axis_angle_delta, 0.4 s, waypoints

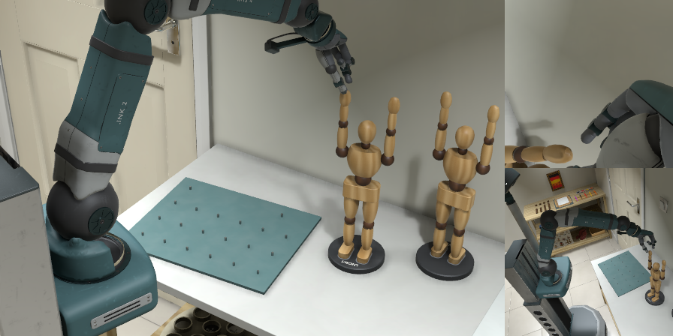R 671 45 431, 23 -34 -91, 83 56 0, 17, tips 15 24 124, 16 69 126, 6 43 74. Camera -395 -1052 1194, 51 67 -54, 80 -60 0

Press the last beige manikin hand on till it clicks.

position: 0.0 0.0 -2.2; rotation: 0.66 0.58 -0.48 0.3; gripper: 1.8; thumb: 0.0 0.0 0.0; index: 0.0 0.0 0.0; middle: 0.0 0.0 0.0
